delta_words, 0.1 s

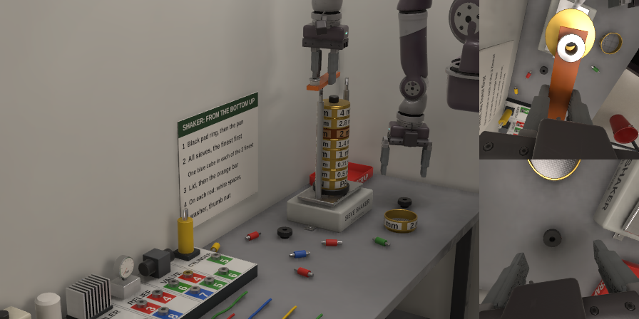R 414 672 1925, -6 100 2, -100 -6 4, 90. L 193 406 1817, -1 100 1, 92 1 -40, 27. Base. Camera 776, 0 32 95, 100 1 0

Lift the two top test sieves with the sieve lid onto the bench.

R left 15 up 31 near 16 tipnear 1 cw 17 tipleft 5 L left 7 up 1 near 15 ccw 2 close 8 B500500500
